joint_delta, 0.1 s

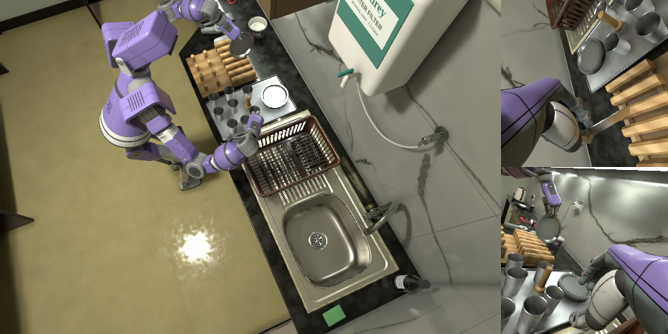R joints 42 42 26 101 92 -95 -35, 457 -332 1055, 17 40 -90, 64 65 41, 42, tips 15 18 125, 24 75 125, 7 75 125, -10 40 66. L joints 95 40 -54 106 61 -86 -26, 567 148 1080, 39 39 -83, -39 89 23, 0, tips 14 -41 123, 23 -54 125, 6 -56 124, -10 -43 55. Torso joints 448. Base. Camera 203 -968 2293, 12 33 -94, 92 -39 -2

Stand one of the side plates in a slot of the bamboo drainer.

R504494504501494492501501t500500500i500500500m500500500r500500499 L491578494566486484458500t502491497i499506498m500506497r500500500
